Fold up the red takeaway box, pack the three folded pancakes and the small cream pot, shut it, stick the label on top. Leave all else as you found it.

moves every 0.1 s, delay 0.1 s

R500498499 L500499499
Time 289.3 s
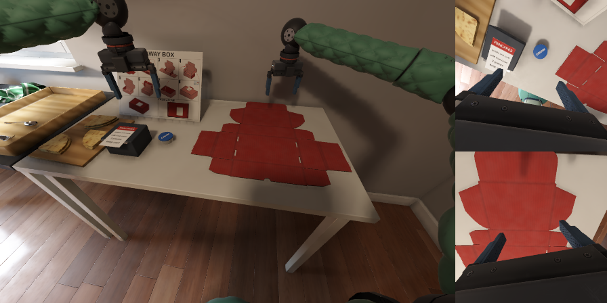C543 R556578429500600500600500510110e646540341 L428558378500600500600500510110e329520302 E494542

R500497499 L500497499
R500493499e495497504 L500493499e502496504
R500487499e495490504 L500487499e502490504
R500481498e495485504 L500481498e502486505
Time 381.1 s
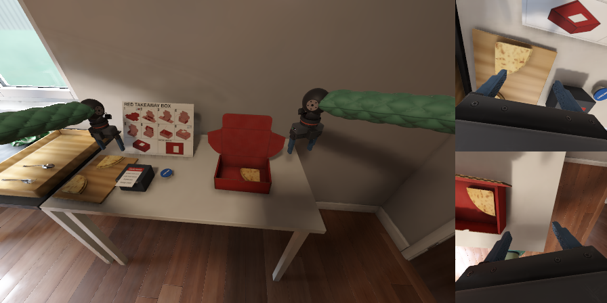C539 R575610392500600500597500523084e667538306 L349632423501600499599499488096e319553301 E505538

L479513504
L494503501
hold
hold
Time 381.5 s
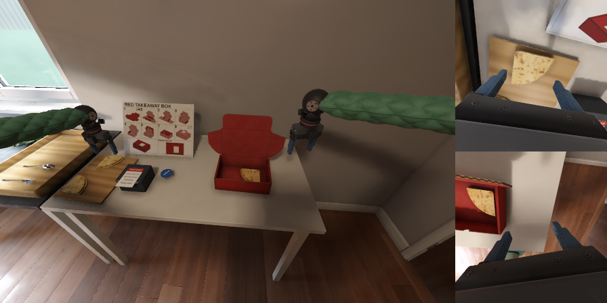C539 R575611392500600500597500523084e668538306 L338639425501600500599499489096e320554301 E505538

L501509500500500500514
L500521500
L499525500
L500522500
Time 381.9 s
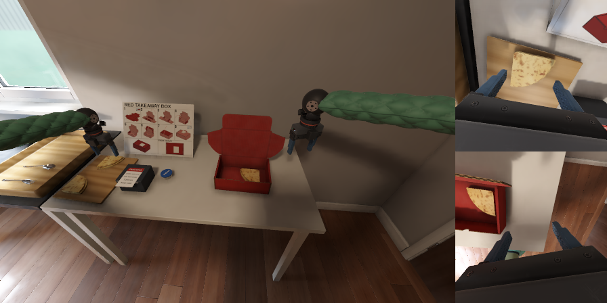C539 R575611392500600500597500523084e667538306 L338644425500600500599500489104e320556303 E505538

L501519499
L501516499
L501509499
L501501499
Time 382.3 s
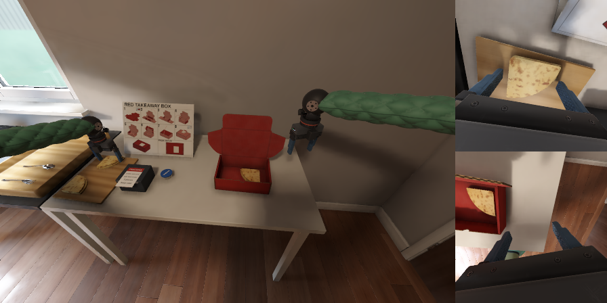C539 R575611392500600500597500523084e667538306 L338653425500600500599499489110e321559304 E505538

hold
hold
L501498499500500500469
hold
hold
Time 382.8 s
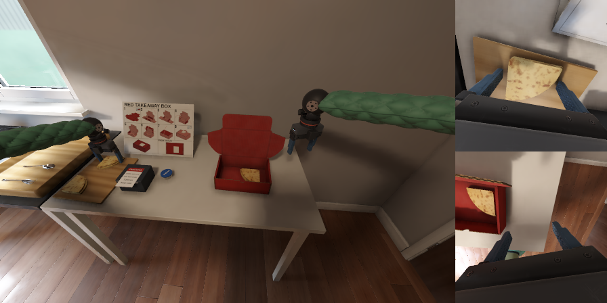C539 R575611392500600500597500523084e667538306 L338654425501600500599499489110e321560305 E505538

hold
hold
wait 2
L501499499500500501500
L501495499
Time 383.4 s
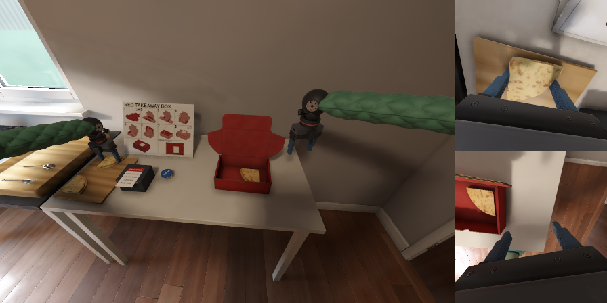C539 R575611392500600500597500523084e667538306 L338654426501600500599499489081e321560305 E505538

L501478498e503492506
L503458498
L511448497
L518452495
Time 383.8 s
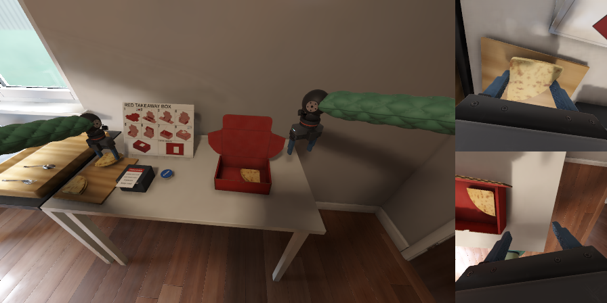C539 R575611392500600500597500523084e667539305 L338646425500600500599500489081e321557303 E505538

L514470496
hold
hold
hold
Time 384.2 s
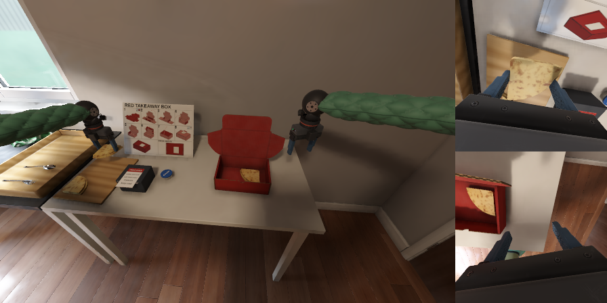C539 R575611392500600500597500523084e667539306 L343633424500600500599500489081e319554301 E505538

L501497499
hold
hold
L501497499
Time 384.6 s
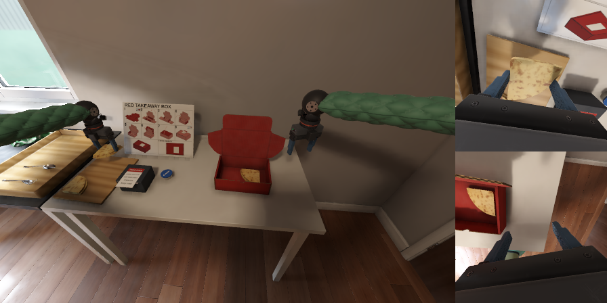C539 R575611392500600500597500523084e667539306 L343634424500600500599500489081e319554301 E505538

L501497499
hold
hold
L526496493500501500500
Re495502506 L551494488500502500500e506498510
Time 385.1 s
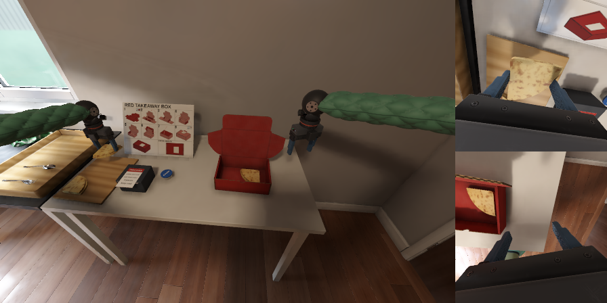C539 R575611392500600500597500523084e667539306 L343633424500600500599500489081e319554301 E505538

L560493486500502500500e507495512
L560492486500502500500
L560492486500502500500
L558494487500502500500
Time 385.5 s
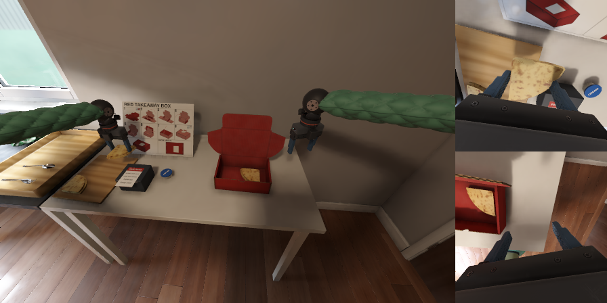C539 R575610392500600500597500523084e667538306 L367630419500600500599500486081e320551303 E505538

L559494487500502499500e514498523
L560494486500503499500e515495524
L560493485500503500500
L559493485500502500500
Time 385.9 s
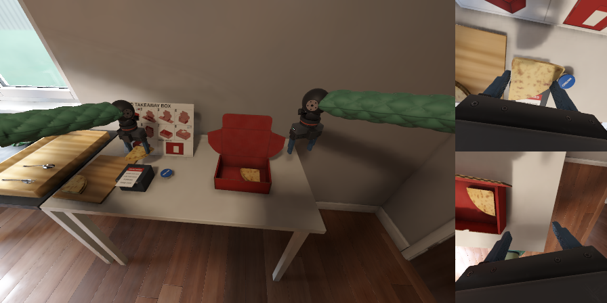C539 R575610392500600500597500523084e667538306 L393629413500600500598500483081e324550309 E505538

L559494486500502500500
L559494487499503500500e523497531
L559494487e524496532
Re497503506 L560493486500502499500e528497532
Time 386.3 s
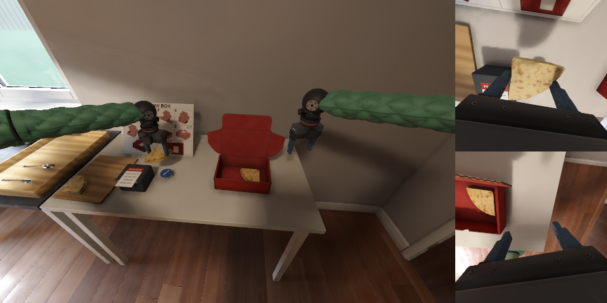C539 R575610392500600500597500523084e667537306 L418626408500600500598500479081e330548319 E505538

L560493485500503499500e529497533
L559495485500503500500e532499534
L558494488
L559496489500501500500
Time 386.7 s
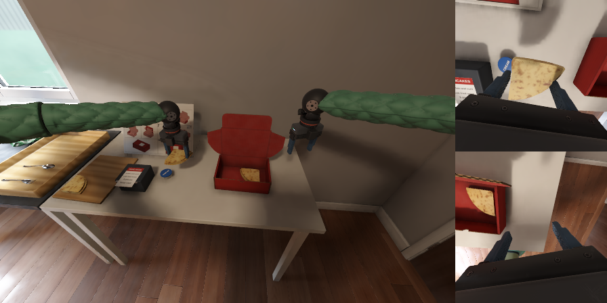C539 R575610392500600500597500523084e667538306 L444625402500600500597500476081e341547331 E505538

L556498492e539502534
L556499494500499499500e543500534
L555501496500498499500
L552502498500498500500
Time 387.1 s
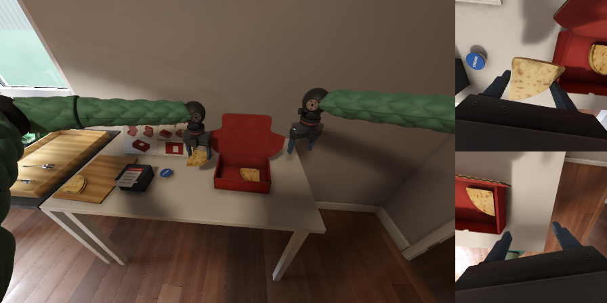C539 R575610392500600500597500523084e666538306 L469624398500600500597500476081e357546345 E505538

L551503499500498500500e546505529
L550503500500497499500e545505526
L550503500501497499500e546506524
L550505500501497500500e549509523
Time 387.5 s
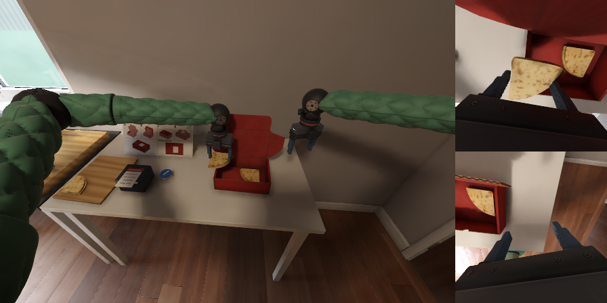C539 R574611392500600500597500523084e666538305 L492627398500600500598500479081e375547356 E505538

L551504500500497500500e550508521
L550503501500497499500e551510519
L551503501500497499500e552511517
L547502500501497499500e549509514
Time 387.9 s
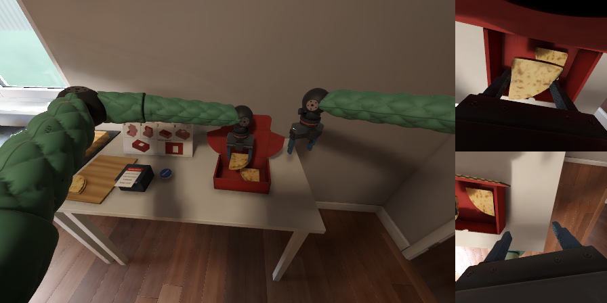C539 R574611391500600500597500523084e666538305 L514629399500600499599500484081e394549365 E505538

L528502499501498500500e531508508
L508498499
hold
hold
